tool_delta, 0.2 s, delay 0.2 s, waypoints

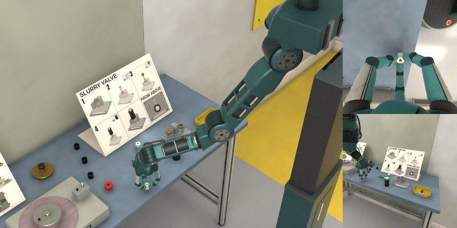R -97 1461 1282, 0 100 0, 36 0 -93, 13, tips 0 -14 152, 14 8 152, -12 7 152. Base. Camera 1497, 0 65 76, 100 0 0

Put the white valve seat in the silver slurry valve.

R520476420500500500488t500510495i487492493m514493492 B500500500
